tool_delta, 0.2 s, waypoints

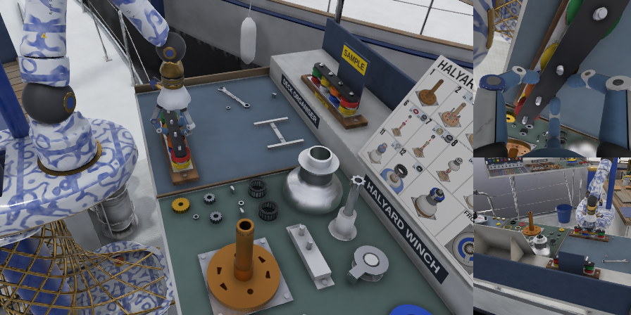R -171 649 857, -4 100 -4, 95 6 29, 43, tips 0 -29 138, 23 19 134, -23 19 134. Base. Camera 1577, 1 66 75, 100 -1 0

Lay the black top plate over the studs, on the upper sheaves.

R500502492500500500504t500499499i503501500m497502500 B500500500
